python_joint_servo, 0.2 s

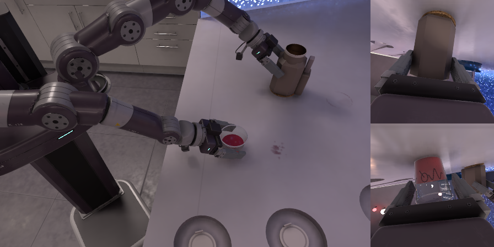R joints -64 84 4 42 2 -12 -1, 395 483 52, 40 79 -46, -89 46 1, 94. L joints 83 72 -6 64 -105 -41 69, 280 815 107, 69 39 -62, -49 87 0, 92. Torso joints 840. Camera 693 122 683, -55 34 -76, 59 81 -6
right.servo_j([-1.109, 1.464, 0.066, 0.732, 0.037, -0.215, -0.018])
right.gripper.move(0.094)
left.servo_j([1.447, 1.255, -0.097, 1.110, -1.831, -0.716, 1.209])
left.gripper.move(0.092)
torso.move(0.840)

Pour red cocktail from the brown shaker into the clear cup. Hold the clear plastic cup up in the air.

right.servo_j([-1.109, 1.467, 0.065, 0.730, 0.038, -0.213, -0.019])
left.servo_j([1.449, 1.267, -0.093, 1.101, -1.816, -0.718, 1.192])
left.gripper.move(0.082)
